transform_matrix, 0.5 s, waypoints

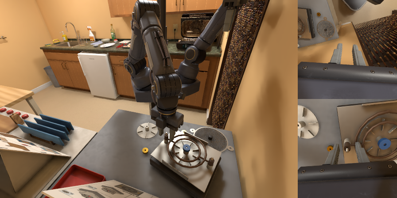R 536 -160 114, 0 0 -100, 80 61 0, 38. L 354 159 453, 0 0 -100, -61 79 0, 24. Base. Camera 884 -286 539, -82 15 -56, 22 97 -6
right matrix: -0.606 0.796 0.000 0.536 0.796 0.606 -0.001 -0.160 0.000 -0.001 -1.000 0.114; gripper: 0.038
left matrix: -0.794 -0.608 -0.003 0.354 -0.608 0.794 0.003 0.159 0.000 0.004 -1.000 0.453; gripper: 0.024
base: 0.000 0.000 0.000

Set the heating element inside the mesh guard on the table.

right matrix: -0.606 0.796 0.000 0.535 0.796 0.606 -0.001 -0.160 -0.001 0.000 -1.000 0.114; gripper: 0.000
left matrix: -0.794 -0.608 -0.003 0.354 -0.608 0.794 0.003 0.158 0.000 0.005 -1.000 0.453
